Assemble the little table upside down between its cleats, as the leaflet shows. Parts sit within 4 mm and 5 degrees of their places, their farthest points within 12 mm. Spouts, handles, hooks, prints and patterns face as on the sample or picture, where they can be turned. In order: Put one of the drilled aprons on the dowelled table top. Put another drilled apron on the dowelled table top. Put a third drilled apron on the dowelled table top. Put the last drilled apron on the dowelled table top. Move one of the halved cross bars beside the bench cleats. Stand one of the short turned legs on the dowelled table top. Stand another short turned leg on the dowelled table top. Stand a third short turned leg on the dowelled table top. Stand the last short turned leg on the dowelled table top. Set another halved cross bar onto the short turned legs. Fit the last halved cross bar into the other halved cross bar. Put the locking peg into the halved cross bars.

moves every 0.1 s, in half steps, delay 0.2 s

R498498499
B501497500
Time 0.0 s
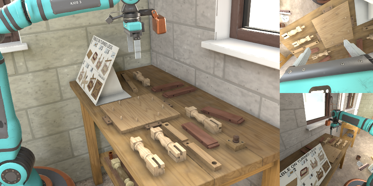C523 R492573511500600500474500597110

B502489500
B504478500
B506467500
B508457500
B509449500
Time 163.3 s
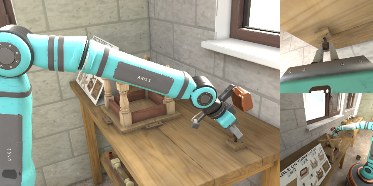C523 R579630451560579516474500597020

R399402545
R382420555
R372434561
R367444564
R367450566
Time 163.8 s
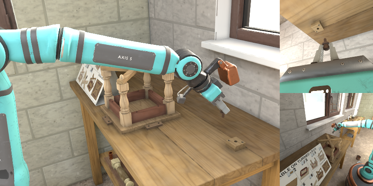C523 R566611457560578516474500597020

R368452568
R371454573
R375452581499500502500
R380452586
R384452594
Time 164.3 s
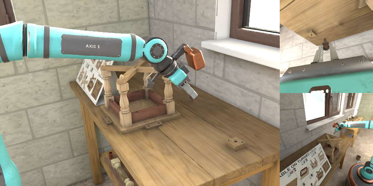C523 R541601470560578516474500597020

R391452602
R395452607
R402452613
R407452616
R412454622
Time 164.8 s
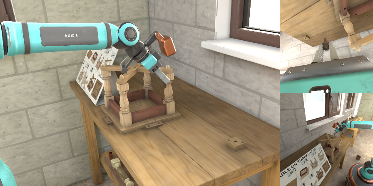C523 R520593488560579515475501597020

R417456627
R419460630
R421464628
R429480614
R440496594
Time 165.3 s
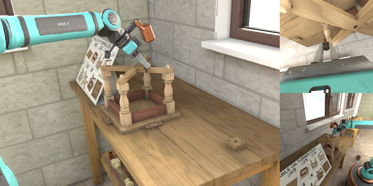C523 R503584511560579515475501597020

R461504562
R479504534
hold
R495498503
hold
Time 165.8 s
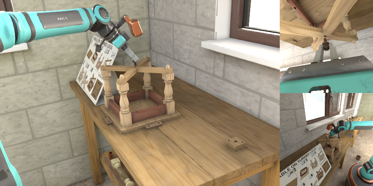C523 R493583529560579515474500597020

hold
R499502496
R500506494502500499500
R500512494
R500516494
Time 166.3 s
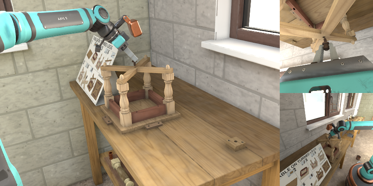C523 R493583529560579516474500597020

R499524496
R499532498
R499538498
R498544499
R498534499
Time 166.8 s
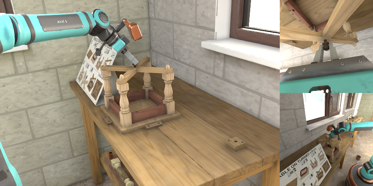C523 R493587528560578517474499597020

hold
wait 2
R501512498
R501504498499500504516
R501502498
hold
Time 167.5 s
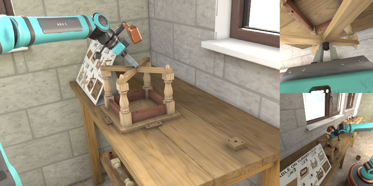C523 R493589528561577517474499597020

hold
hold
hold
R493474496
R487448494
R473418491
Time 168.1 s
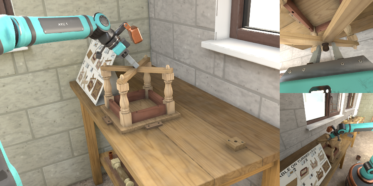C523 R493590528560578517474499597036

R460402487500500500540
R448396484500500500540
R441394482500500500536
R443402483
R448418484
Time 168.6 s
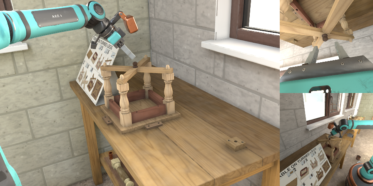C523 R487575527560578516474500597077

R466444489
hold
R491486495
hold
hold
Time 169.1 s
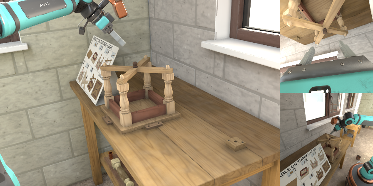C523 R480562525560578516474499597081

hold
hold
hold
hold
hold
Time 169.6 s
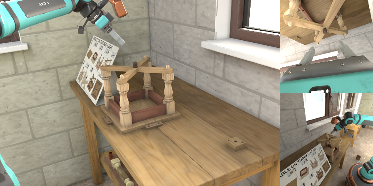C523 R479562525560578516474500597081

hold
hold
hold
hold
hold
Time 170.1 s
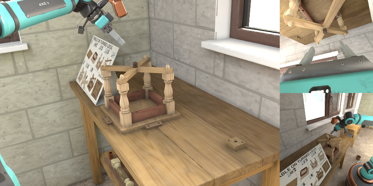C523 R479562525560578516474500597081

done
